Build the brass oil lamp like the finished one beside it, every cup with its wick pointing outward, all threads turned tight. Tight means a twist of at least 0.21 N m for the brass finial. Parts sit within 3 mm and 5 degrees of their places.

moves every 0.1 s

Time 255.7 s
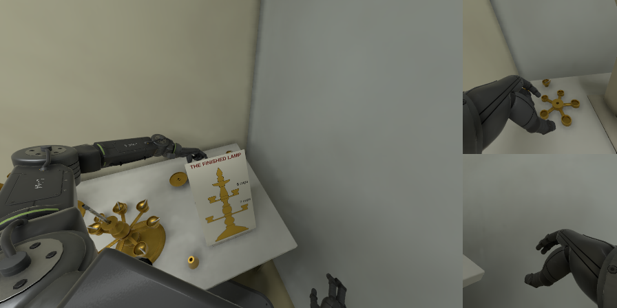C546 R566636257539566564560429537050t513508605i520570605m505570605r491534556l482533550e560597155 L471635365541586471427512433035t513494605i513428605m505463562r491466555l482467549e402566304

L543525515502523512500
L542526517503522512500
L539528518503522511500
L533527519504520510500
L523519513503514507500
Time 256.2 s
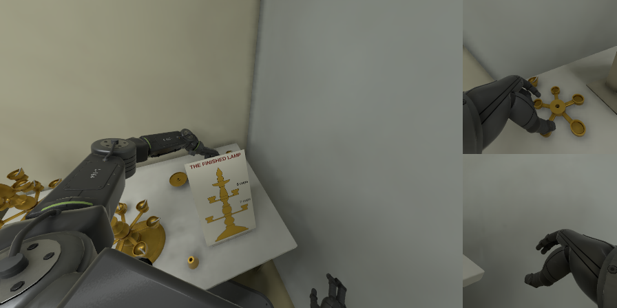C546 R565636257539567563561429537050t513508605i520570605m505570605r491534556l482533550e560597155 L486646372518592464409502459035t513494605i513428605m505463562r491466555l482467549e427574319

L513510507
hold
L501501500501501501500
hold
hold
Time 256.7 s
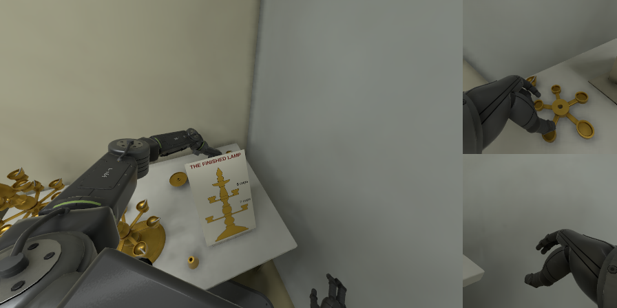C546 R565636257539566564561429537050t513508605i520570605m505570605r491534556l482533550e560597155 L488648373514593465407500463035t513494605i513428605m505463562r491466555l482467549e435576321

L500499499
L502502496
L506508490
L509516486
L510522484
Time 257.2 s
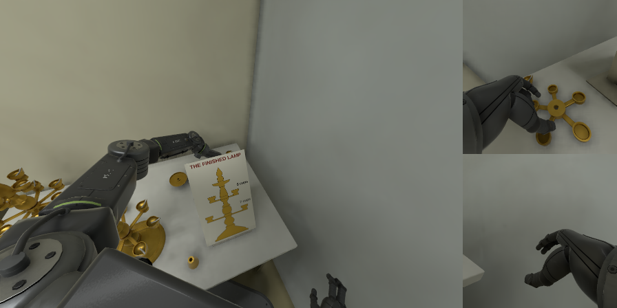C546 R565636257539566564561429537050t513508605i520570605m505570605r491534556l482533550e560597155 L489651371514593465407500463035t513494605i513428605m505463562r491466555l482467549e434576320

L508523485
L506521487
L504515491
hold
hold
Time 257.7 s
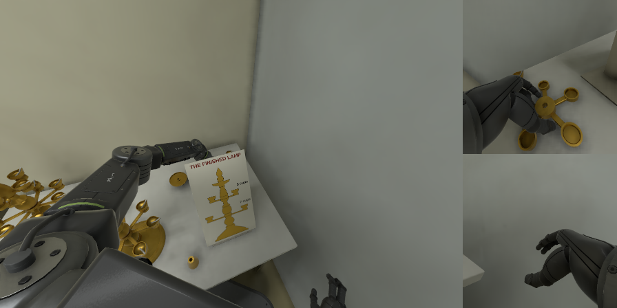C546 R565636257539566564561429537050t513508605i520570605m505570605r491534556l482533550e560597155 L491658367514593465407500463036t513494605i513428605m505463562r491466555l482467549e435580319

hold
L500501499t500496500i500504500l500501501
Lt500494500i500506500
L500502499
Li499505500
Li499505500
Li500505500
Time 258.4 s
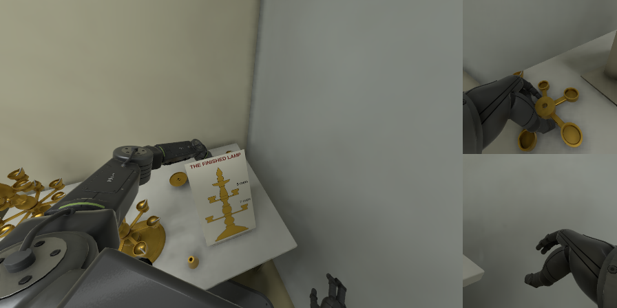C546 R565636258539566564561429536050t513508605i520570605m505570605r491534556l482533550e560597155 L491658367514593465407500463030t514491605i513433605m505463562r491466555l482468550e435581319

Lt499495500i500505500
Li500505500
Lt499495500i500505500
Li500505500
Lt499495500i500505500
L500501499i500505500
L499498499t499495500i500505500
L499494499t499495500i500506500
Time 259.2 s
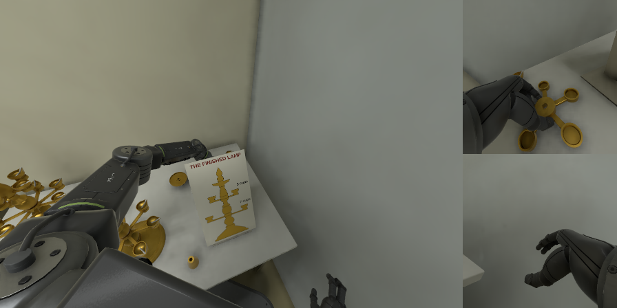C546 R565636257539566564561429536050t513508605i520570605m505570605r491534556l482533550e560597155 L491658367514593465407500463023t513486605i513438606m505463562r491466555l482468550e435580319

L500487499t499495500i500506500
L500480499t500495500i500501500
L500475499t501485497i502516496m500500499r500500499l501499499
L500475499t502473492i504527490m500500497r500500498l501500498
L500482499t502476492i504526490r500500497l501500498
